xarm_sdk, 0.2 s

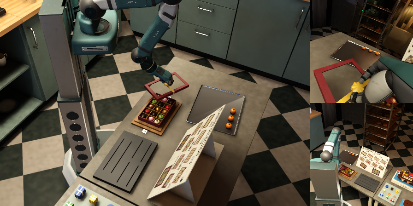R 390 -19 107, 19 29 -94, 84 -55 0, 12, tips 15 28 124, 15 67 125, 6 44 67. Base. Camera 228 -1265 1231, 6 70 -71, 100 -6 2
arm.set_servo_cartesian([389.7, -18.8, 106.6, -180.0, -20.3, 56.6])
arm.set_gripper_position(110)
arm.move_thumb(15.3, 27.9, 124.3)
arm.move_index(15.1, 66.5, 125.4)
arm.move_middle(6.5, 44.2, 66.8)
base.move(0.0, 0.0, 0.0)

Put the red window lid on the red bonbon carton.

arm.set_servo_cartesian([367.4, -69.0, 106.4, -180.1, -20.2, 47.1])
arm.set_gripper_position(0)
arm.move_thumb(15.5, 33.0, 123.2)
arm.move_index(16.4, 60.9, 124.1)
arm.move_middle(6.4, 44.2, 67.3)
base.move(-0.2, 0.0, 0.0)
